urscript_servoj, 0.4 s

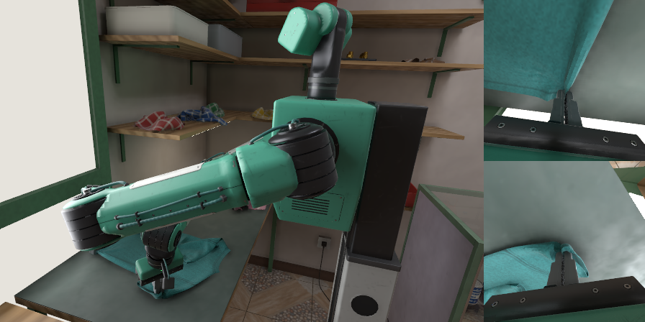R joints 60 -14 -96 80 51 -98 133, 421 201 830, 19 -18 -97, 60 80 -3, 2. L joints 70 19 -92 65 -112 66 -132, 731 105 818, 20 -3 -98, 5 100 -2, 3. Torso joints 698. Base. Camera 56 732 1387, 25 -93 -28, -96 -28 5
servoj([1.0425, -0.2483, -1.6759, 1.3928, 0.8819, -1.7146, 2.3157]) # right
rq_move(250) # right
servoj([1.2250, 0.3292, -1.6003, 1.1273, -1.9596, 1.1506, -2.3045]) # left
rq_move(249) # left
set_torso([0.698])
set_base([0.000, 0.000, 0.0000])

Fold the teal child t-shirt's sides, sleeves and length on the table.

servoj([1.1140, -0.1372, -1.6591, 1.6341, 0.8721, -1.6959, 2.2302]) # right
rq_move(255) # right
servoj([1.2657, 0.2832, -1.6333, 1.1222, -1.9869, 1.2357, -2.2611]) # left
rq_move(255) # left
set_torso([0.697])
set_base([0.000, 0.000, -0.0001])
